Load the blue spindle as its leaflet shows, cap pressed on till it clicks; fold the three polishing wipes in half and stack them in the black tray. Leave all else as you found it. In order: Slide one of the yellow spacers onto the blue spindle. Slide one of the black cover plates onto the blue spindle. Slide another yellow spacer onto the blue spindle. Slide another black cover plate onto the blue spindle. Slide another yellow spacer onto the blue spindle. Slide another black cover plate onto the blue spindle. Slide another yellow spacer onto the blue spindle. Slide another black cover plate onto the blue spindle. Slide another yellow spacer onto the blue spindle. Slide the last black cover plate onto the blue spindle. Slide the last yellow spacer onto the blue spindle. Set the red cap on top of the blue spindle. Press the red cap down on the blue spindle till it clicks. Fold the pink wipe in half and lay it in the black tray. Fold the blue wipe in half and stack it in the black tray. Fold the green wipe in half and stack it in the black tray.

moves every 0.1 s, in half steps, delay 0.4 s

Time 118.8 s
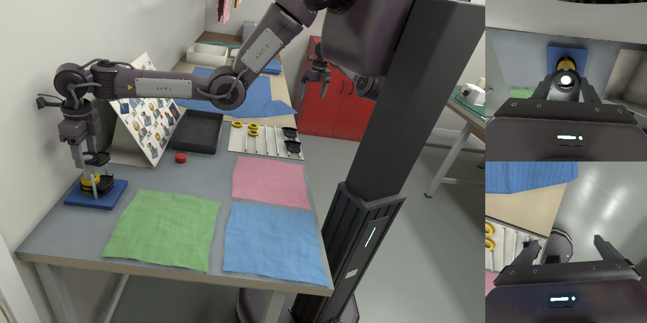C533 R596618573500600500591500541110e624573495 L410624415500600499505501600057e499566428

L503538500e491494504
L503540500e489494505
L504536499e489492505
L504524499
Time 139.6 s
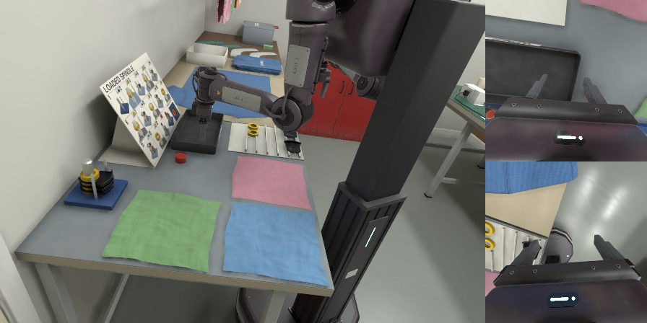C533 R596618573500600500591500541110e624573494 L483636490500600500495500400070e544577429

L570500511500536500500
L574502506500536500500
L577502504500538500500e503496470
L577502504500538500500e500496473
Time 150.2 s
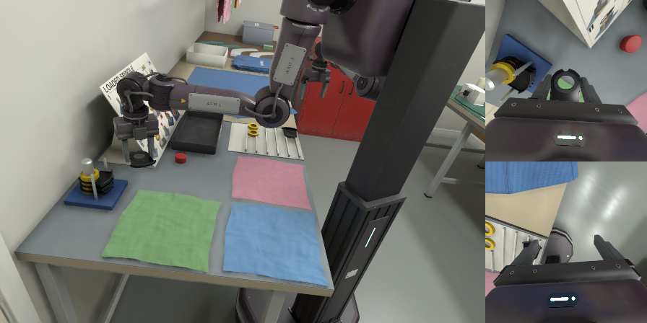C533 R596618573500600500591500541110e624573494 L439630433500600500585500552057e530577432

L479488471501464502500
L479486471500464500500
L477486472500464500500
L473488473500464500500
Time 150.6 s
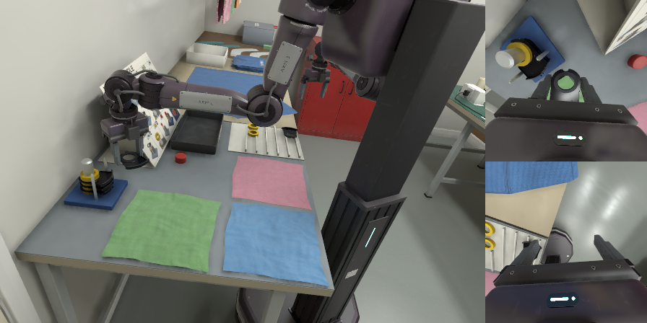C533 R596618573500600500591500541110e624573495 L433627426500600500567500574057e524576431

L470488475500464500500
L462488478500464500500
L456490483500466500500
L450492489498470501500
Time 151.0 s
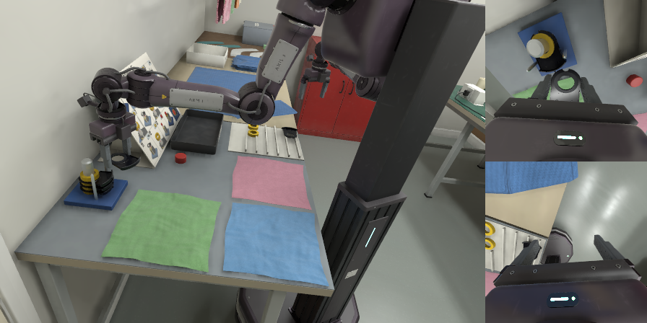C533 R596618573500600500591500541110e624573495 L428625420500600500544500590057e519574429

L451494494498476501500
L462494498500482500500
L474494499501488502500
L489496498501494502500
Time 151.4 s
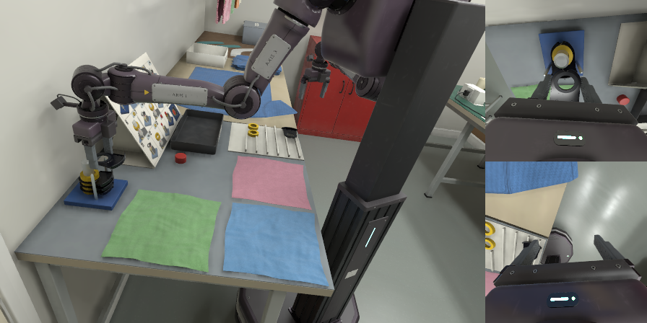C533 R596618573500600500591500541110e624573495 L418623416501600500518500598057e509571428

hold
hold
hold
hold
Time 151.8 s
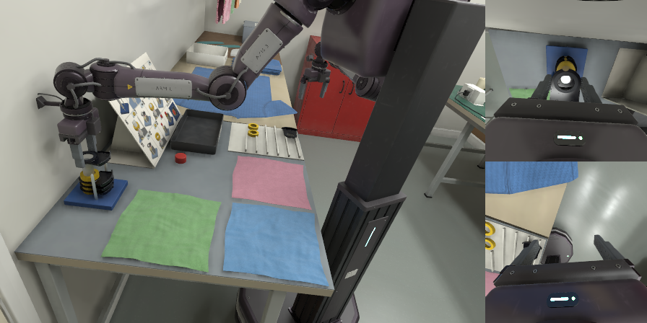C533 R596618573500600500591500541110e624573495 L410622415500600500506500600057e500566428

L502498499
L502500499
L503508500
L504514499500498500500
L504516499
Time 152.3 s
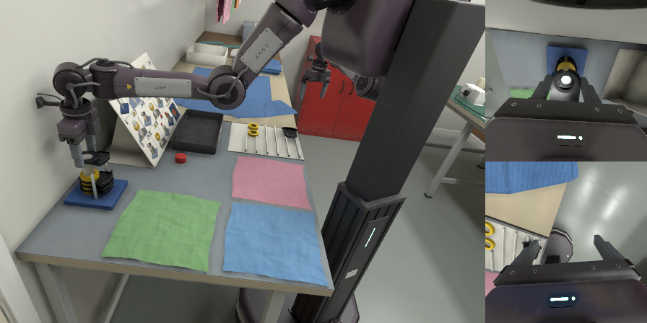C533 R596618573500600500591500541110e624573494 L410622415500600500506500600057e499565428

L502516499
L502516499
L503520500
L503526500
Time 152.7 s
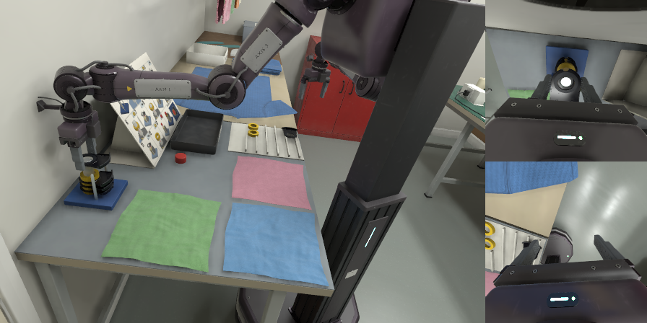C533 R596618573500600500591500541110e624573495 L410625415500600500505500600057e499565428

L503528498
L503526498
L503518500
hold
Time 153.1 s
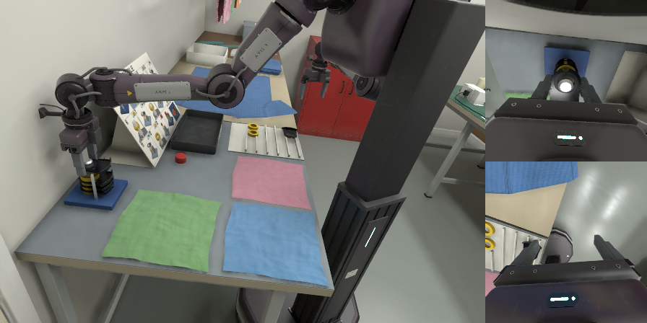C533 R596618573500600500591500541110e624573495 L410630416500600500505500600057e498565429

hold
hold
hold
hold
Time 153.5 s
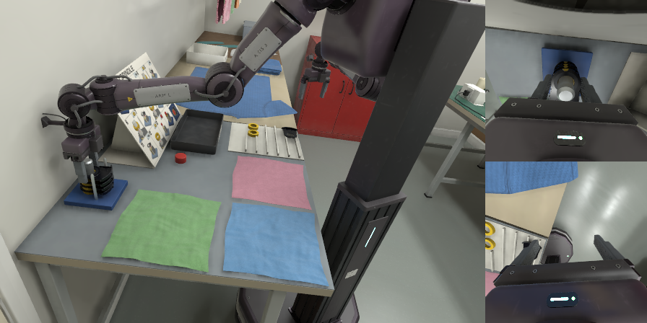C533 R596618573500600500591500541110e624573495 L410635416500600500505500600057e498564429

hold
L503498498
hold
L504496499
hold
hold
L504498499500500500511
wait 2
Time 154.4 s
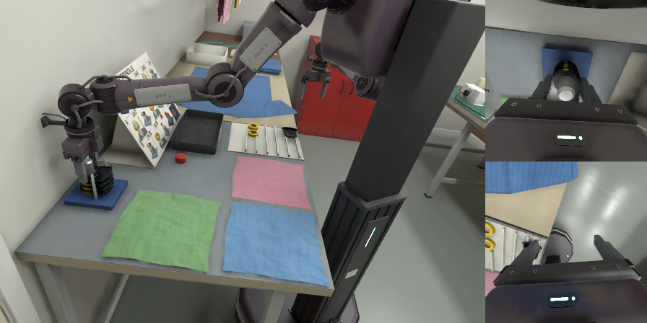C533 R596618573500600500591500541110e624573495 L410635415500600500505500600057e498565429

hold
hold
L502498499
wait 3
L503482500
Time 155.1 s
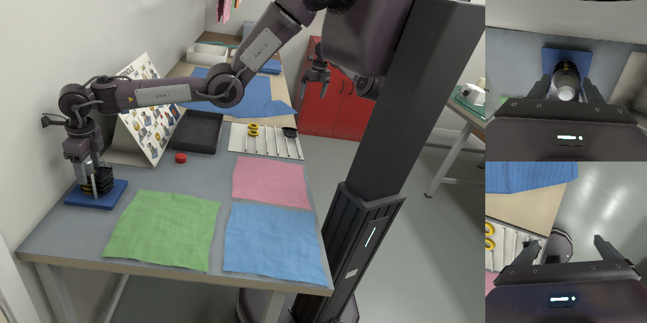C533 R596618573500600500591500541110e624573494 L410635415500600500505500600068e498565429

L504464499
L509448499
L517442500500502500500
L550462504500508500500
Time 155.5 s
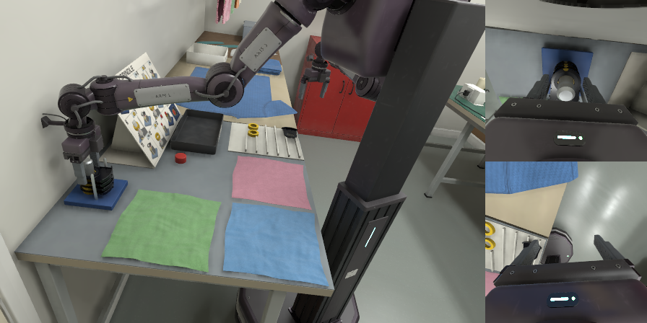C533 R596618573500600500591500541110e624573494 L410635415500600500505500600068e498565429

L584490514500514500500
L593510534500522500500
L584520555500528500500
L576526568500532500500
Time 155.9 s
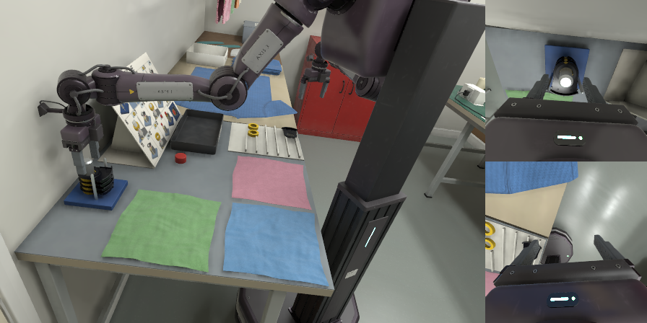C533 R596618573500600500591500541110e624573495 L412625416500600500505500600068e501566428

L571528574500534500500
L567526580502534499500
L564522582502534499500
L561516584500532500500
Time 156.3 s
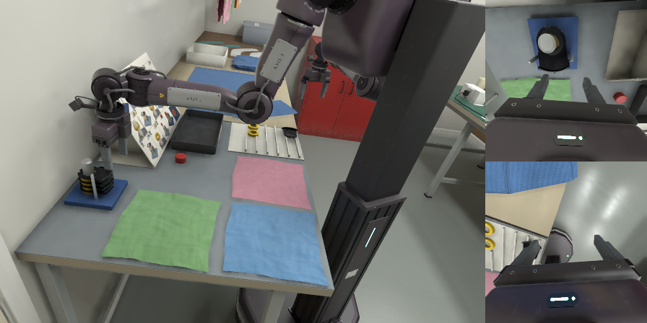C533 R596618573500600500591500541110e624573495 L430626423499600500521500598068e520575429

L559512585500530500500
L558510587500530500500
L556508591502530499500
L554506592502530499500
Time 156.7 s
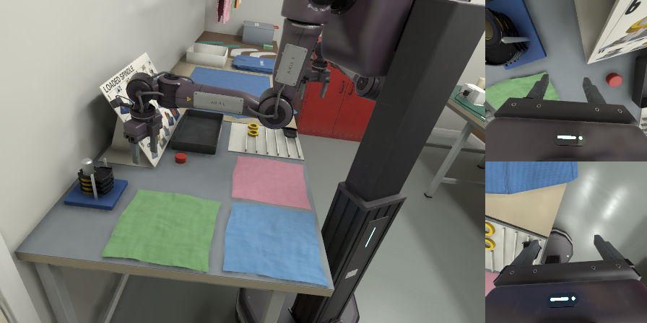C533 R596618573500600500591500541110e624573495 L444632441500600500546500589068e534577431

L553502590500530500500
L556502588500528500500
L559502585502528499490
L563502583502528499500
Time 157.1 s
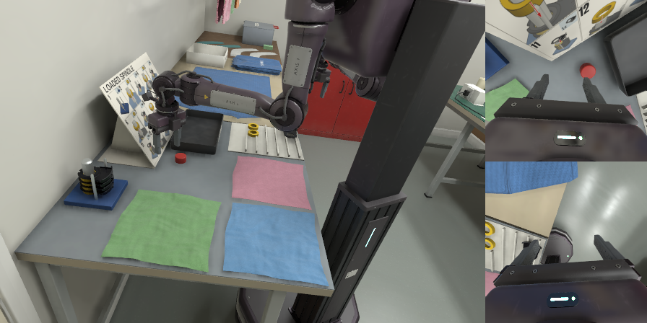C533 R596618573500600500591500541110e624573494 L457635460500600500565500576068e542577430

L567502580500528500500
L572504576500528500500
L575504574502526499500
L580502570502526499500
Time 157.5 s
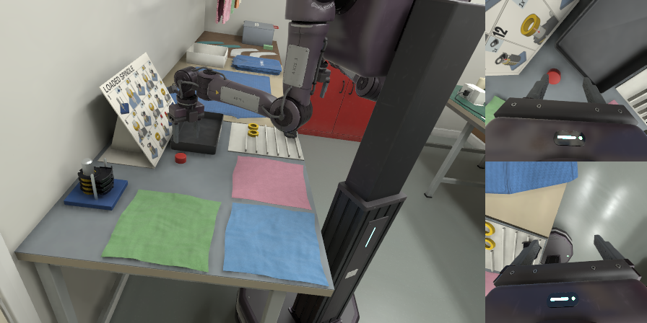C533 R596618573500600500591500541110e624573494 L469636481500600500581500559068e543577429

L584502565503526500500
L585502560503524500500
L588502557500524500500
L588502557500524500500
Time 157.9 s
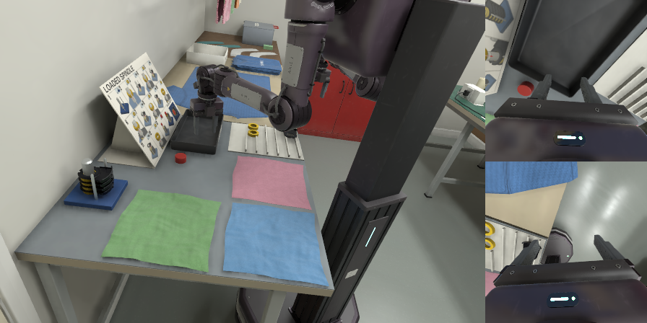C533 R596618573500600500591500541110e624573494 L485637498500600499591500541058e542577428

L590502556502524499500
L589502554502524499500
L586504551500522500500
L574512545500520500500
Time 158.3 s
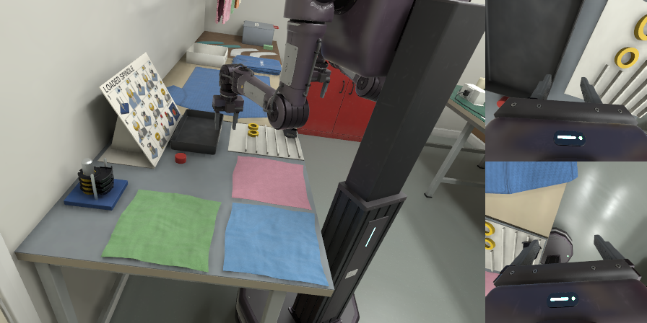C533 R596618573500600500591500541110e624573494 L504638512500600500598500522058e540577430

L561520537502516499500
L537532520502510499500e517496530
L514540505
L503538500
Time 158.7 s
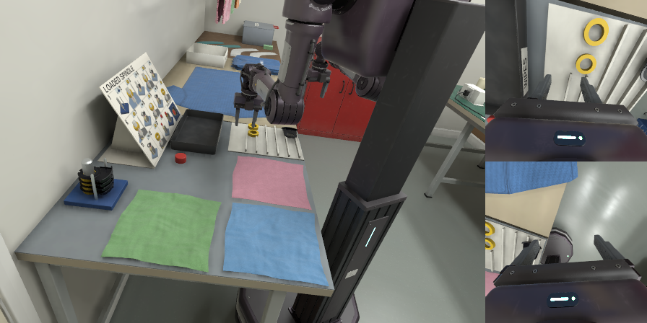C533 R596618573500600500591500541110e624573494 L523639525499600500600501504058e539577436

L499532498
L499518498
hold
hold
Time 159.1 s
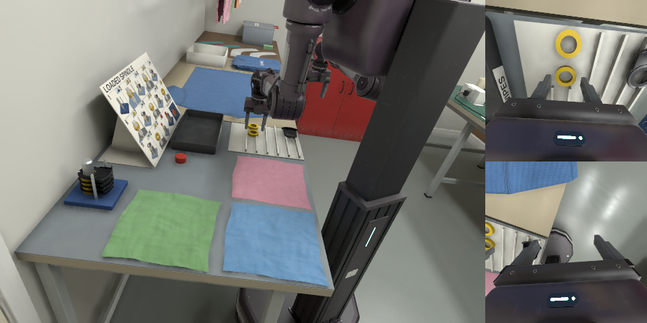C533 R596618573500600500591500541110e624573494 L532646530500600500600500496058e541577442

hold
hold
hold
L498500497
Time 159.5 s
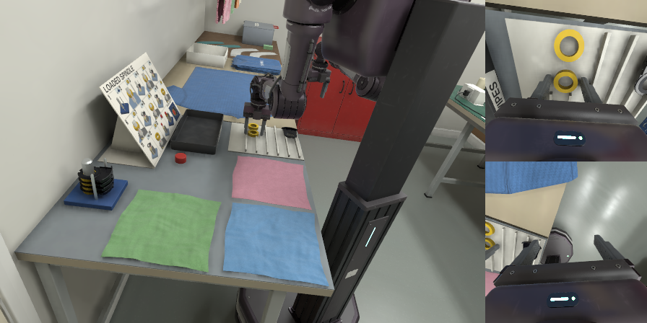C533 R596618573500600500591500541110e624573494 L532650531500600500600500496058e542576443

hold
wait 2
L500498497500500500460
L499498498500500500460
L499500498500500500460
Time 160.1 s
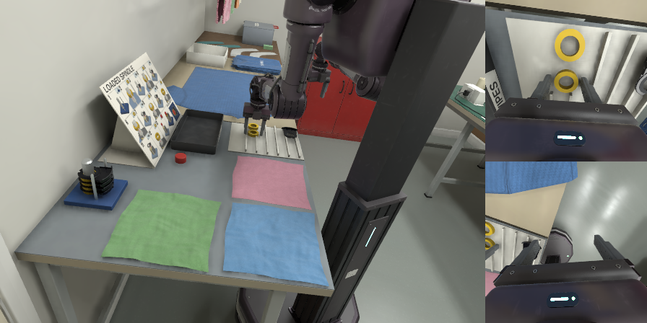C533 R596618573500600500591500541110e624573494 L532651530500600500600500496058e542576443

hold
L502498499
L502498499500500500460
L502498499500500500490
L500498497500500500490
L500498497500500500490
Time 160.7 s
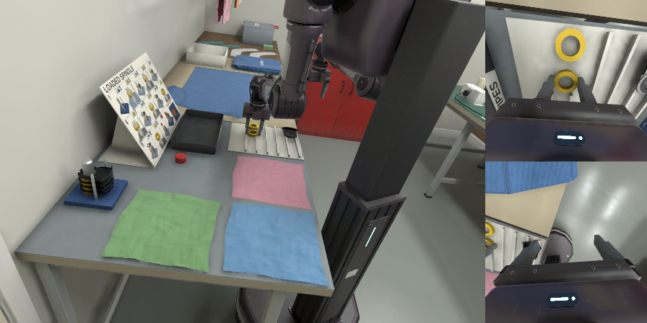C533 R596618573500600500591500541110e624573494 L531651530500600500600500496044e542576443

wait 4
L499484498
L498468497
L491454491500498500500
L479450485500494500500
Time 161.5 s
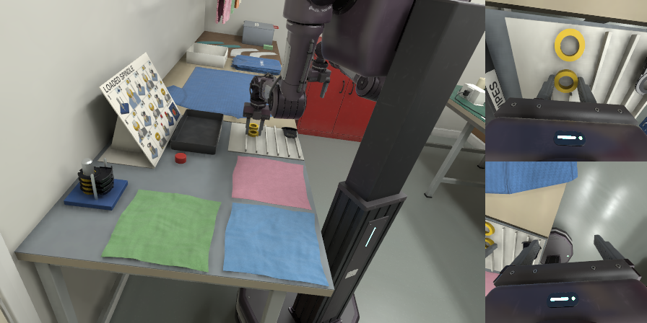C533 R596618573500600500591500541110e624573494 L532651530500600500600500496044e542576443

L453462470500488500500
L430480454500482500500
L417490444500478500500
L413494442500476500500
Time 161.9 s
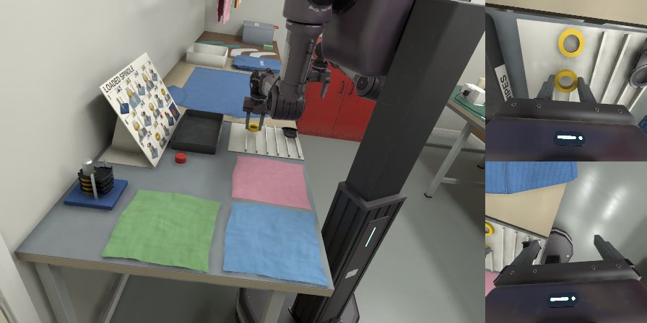C533 R596618573500600500591500541110e624573494 L530643530500600500600500497044e541577441

L412494443500476500500
L415492443500476500500
L415492440500476500500
L416492438498476501500
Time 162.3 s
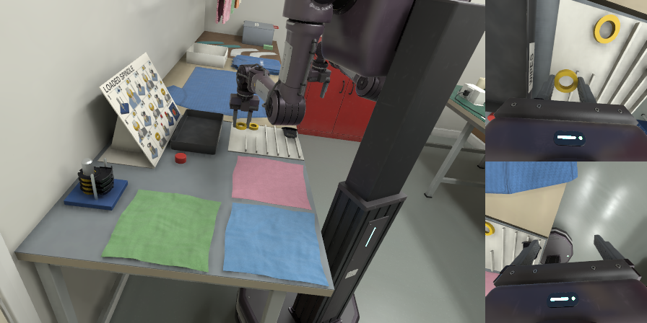C533 R596618573500600500591500541110e624573494 L514639519500600500599500512044e540577434

L417492436498476501500
L419492433500474500500
L426494428500474500500
L431494424500474503500
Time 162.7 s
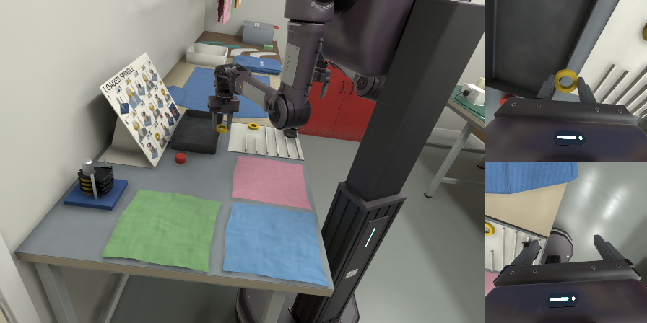C533 R596618573500600500591500541110e624573494 L495637507501600500595499530044e541577430

L435494421500474503500
L438492417500472500500
L442492413500472500500
L447494413498472501500
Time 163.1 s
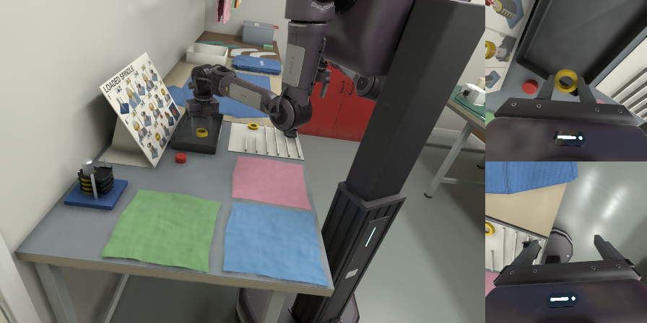C533 R596618573500600500591500541110e624573494 L477636491501600500588499548044e542577429

L449494409498472501500
L450492407500472500500
L450492407500470500500
L448490411498470501500
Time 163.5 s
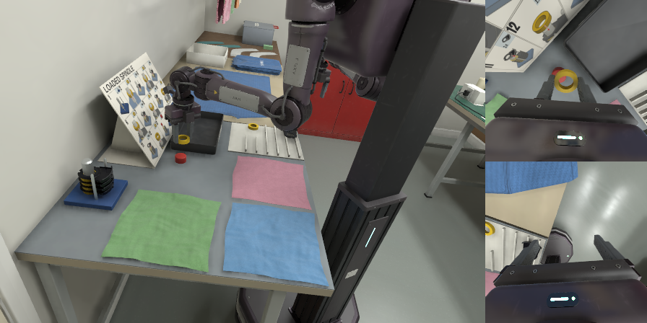C533 R596618573500600500591500541110e624573494 L463635473500600501575499566044e543577430

L448486411498472501500
L444480412498472501500
L444478415500472500500
L443474418500472500500
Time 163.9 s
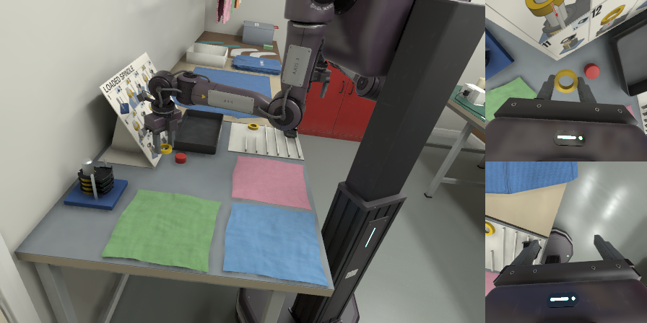C533 R596618573500600500591500541110e624573494 L452633452500600501559499581044e540577431

L441470419498474501500
L438468424498474501500
L434470436500474500500
L430472452500474500500
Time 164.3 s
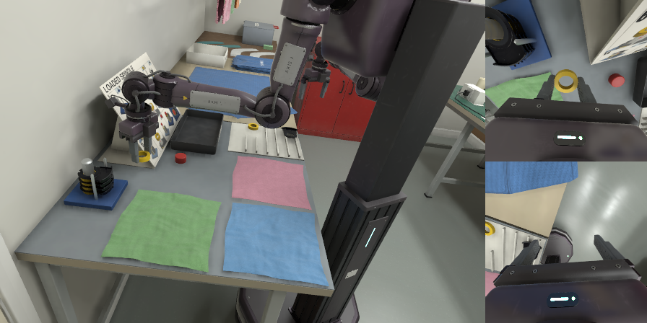C533 R596618573500600500591500541110e624573494 L439630433500600501540499592044e530577431

L432476470498476501500
L437482488498480501500
L452486495498486501500
L468488496501490502500
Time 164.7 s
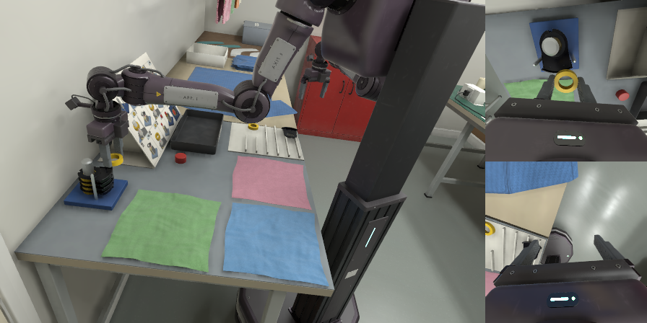C533 R596618573500600500591500541110e624573495 L424623418501600501520499598044e515573428

L484492499
hold
L503498498498500501500
hold
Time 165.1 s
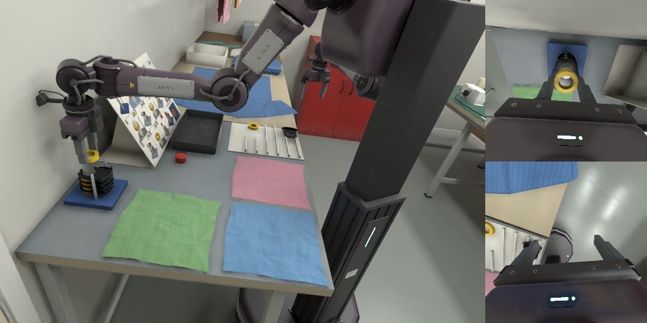C533 R596618573500600500591500541110e624573495 L411620415501600500507500600044e501566427

L503500500
L503508500
L503516500
L503520500
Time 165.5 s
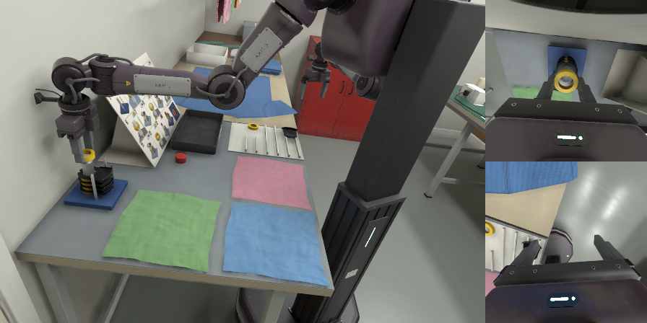C533 R596618573500600500591500541110e624573495 L410620415500600500505500600044e499565427

L503520500
L504524499
L503528498
L502532499
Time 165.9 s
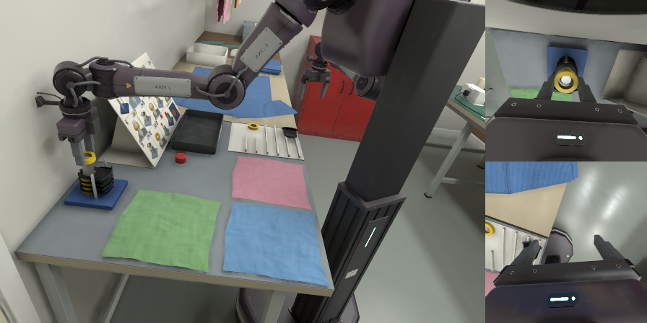C533 R596618573500600500591500541110e624573495 L410623415500600500505500600044e499565428

L502530499
L503516500
L503502500
hold
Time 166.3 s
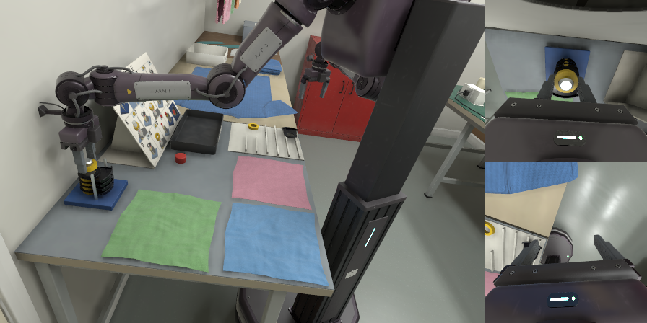C533 R596618573500600500591500541110e624573495 L410629415500600500505500600044e499565429

hold
hold
hold
L504496499
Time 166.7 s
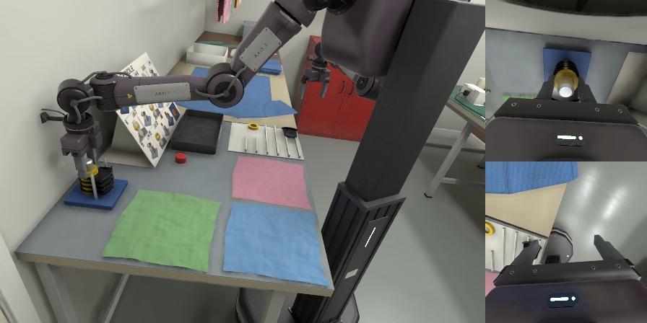C533 R596618573500600500591500541110e624573495 L410632416500600500505500600044e498565429

hold
hold
L504498499
hold
L504498499500500500514
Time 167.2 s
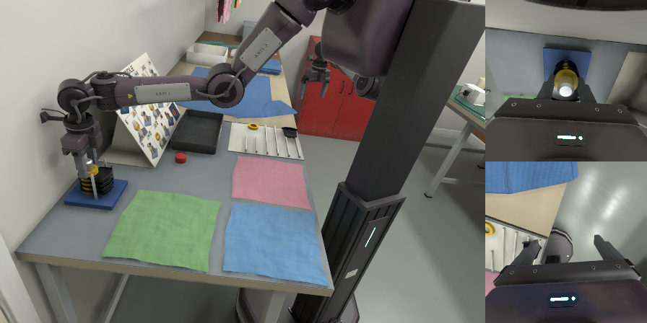C533 R596618573500600500591500541110e624573495 L410632415500600500505500600044e498565429

hold
hold
hold
hold
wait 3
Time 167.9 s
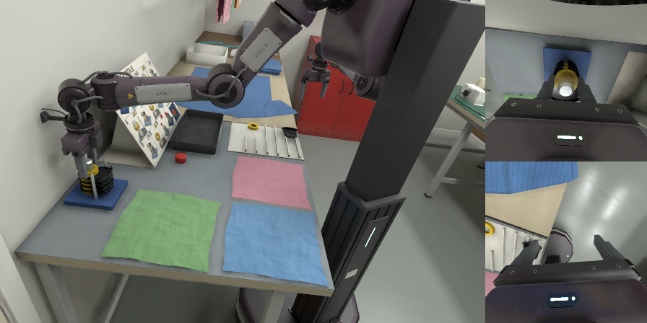C533 R596618573500600500591500541110e624573495 L410632415500600500505500600044e498565429

L502482499
L504466499
L517460500500506500500
L533462501502512499500
L552474504502522499500
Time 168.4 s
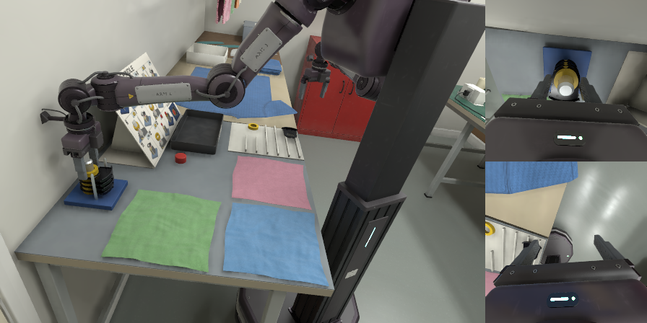C533 R596618573500600500591500541110e624573495 L410632415500600500505500600058e498565429

L566492509500530500500
L562504514500534500500
L548506519500536500500
L536508523500538500500
